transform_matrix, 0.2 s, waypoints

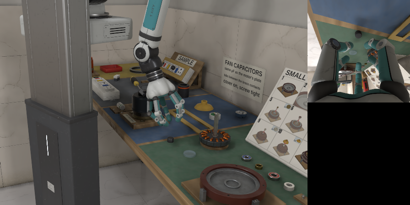R 140 -325 91, 10 -40 -91, 51 -76 39, 56, tips 0 -36 146, 34 -11 146, 21 29 146, -21 29 146, -34 -11 146. Base. Camera -742 -1060 544, 69 64 -32, 68 -73 2
matrix: 0.852 0.514 0.101 0.140 0.509 -0.764 -0.397 -0.325 -0.127 0.389 -0.912 0.091; gripper: 0.056; thumb: 0.000 -0.036 0.146; index: 0.034 -0.011 0.146; middle: 0.021 0.029 0.146; ring: -0.021 0.029 0.146; little: -0.034 -0.011 0.146
base: 0.000 0.000 0.000

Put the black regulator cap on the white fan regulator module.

matrix: 0.850 0.520 0.086 0.141 0.516 -0.787 -0.339 -0.324 -0.109 0.333 -0.937 0.086; ring: -0.022 0.029 0.146; little: -0.034 -0.012 0.146
